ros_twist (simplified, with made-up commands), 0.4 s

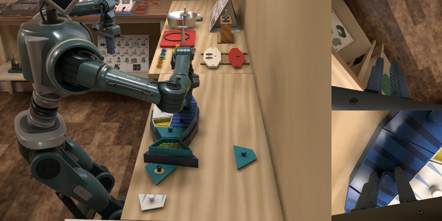R 455 -149 76, 0 0 -100, -96 -30 0, 27. L 306 323 181, 0 1 -100, -36 93 1, 12. Base. Camera -176 -1565 847, 32 83 -45, 92 -38 -4

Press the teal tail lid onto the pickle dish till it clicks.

right_twist: {linear: {x: 0.022, y: -0.091, z: 0.077}, angular: {x: 0.00, y: 0.00, z: -0.25}}
right_gripper: {position: 0.027}
left_twist: {linear: {x: 0.000, y: 0.000, z: 0.000}, angular: {x: 0.00, y: 0.00, z: 0.00}}
left_gripper: {position: 0.012}
cmd_vel: {linear: {x: 0.000, y: 0.000}, angular: {z: 0.000}}
